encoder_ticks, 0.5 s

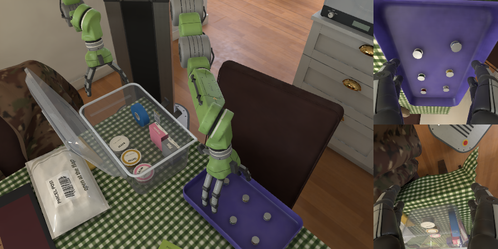R joints -30 -60 61 118 133 130 43, 293 -78 79, 23 13 -97, -48 88 0, 126, tips 18 -74 147, 18 74 147, -18 74 147, -18 -74 147. L joints 11 47 13 38 23 -103 -24, 711 358 52, 19 19 -96, -71 70 0, 126, tips 18 74 147, 18 -74 147, -18 -74 147, -18 74 147. Torso joints 628. Camera 1166 256 846, -67 -2 -75, -3 100 0
1712,1362,2740,3393,3558,3529,2542,126,18,-74,147,18,74,147,-18,74,147,-18,-74,147,2171,2577,2199,2485,2311,879,1779,126,18,74,147,18,-74,147,-18,-74,147,-18,74,147,628

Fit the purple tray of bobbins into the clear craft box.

1712,1362,2739,3393,3558,3529,2542,126,18,-74,147,18,74,147,-18,74,147,-18,-74,147,2171,2592,2156,2459,2277,955,1754,126,18,74,147,18,-74,147,-18,-74,147,-18,74,147,628
